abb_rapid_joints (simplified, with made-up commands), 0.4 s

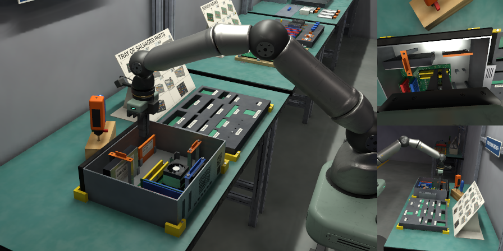R joints -21 46 -17 71 14 65 4, 665 127 149, 1 0 -100, -2 -100 0, 8. Torso joints 501. Base. Camera 89 1099 800, 35 -80 -49, -91 -42 3
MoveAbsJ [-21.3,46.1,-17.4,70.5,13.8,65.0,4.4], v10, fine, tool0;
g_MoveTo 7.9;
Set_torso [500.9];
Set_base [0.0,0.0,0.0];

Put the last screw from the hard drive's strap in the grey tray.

MoveAbsJ [-15.9,37.5,-17.8,87.5,12.7,56.8,-4.2], v300, fine, tool0;
g_MoveTo 0.0;
